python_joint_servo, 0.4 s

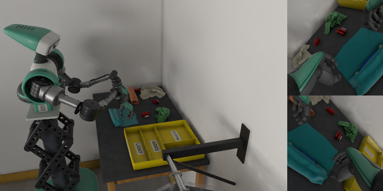R joints 69 30 -85 93 51 -71 56, 484 -36 64, -26 -4 -97, 95 19 -26, 28, tips 15 26 124, 21 68 125, 4 68 125, -12 68 122, -28 70 109. L joints 24 19 -19 99 22 -92 12, 489 176 67, -26 4 -96, -95 16 27, 28, tips 15 -25 125, 21 -68 125, 4 -68 125, -12 -69 122, -27 -70 110. Torso joints 345. Base. Camera 329 -1633 1069, 16 87 -47, 98 -19 -3
right.servo_j([1.199, 0.522, -1.490, 1.626, 0.898, -1.231, 0.985])
right.gripper.move(0.028)
right.move_thumb(0.015, 0.026, 0.124)
right.move_index(0.021, 0.068, 0.125)
right.move_middle(0.004, 0.068, 0.125)
right.move_ring(-0.012, 0.068, 0.122)
right.move_little(-0.028, 0.070, 0.109)
left.servo_j([0.418, 0.338, -0.334, 1.731, 0.382, -1.600, 0.212])
left.gripper.move(0.028)
left.move_thumb(0.015, -0.025, 0.125)
left.move_index(0.021, -0.068, 0.125)
left.move_middle(0.004, -0.068, 0.125)
left.move_ring(-0.012, -0.069, 0.122)
left.move_little(-0.027, -0.070, 0.110)
torso.move(0.345)
base.move(0.000, 0.000, 0.000)

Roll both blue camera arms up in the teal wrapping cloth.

right.servo_j([1.184, 0.496, -1.497, 1.538, 0.801, -1.052, 0.871])
right.move_little(-0.028, 0.071, 0.109)
left.servo_j([0.403, 0.336, -0.339, 1.695, 0.369, -1.402, 0.152])
left.move_thumb(0.015, -0.026, 0.125)
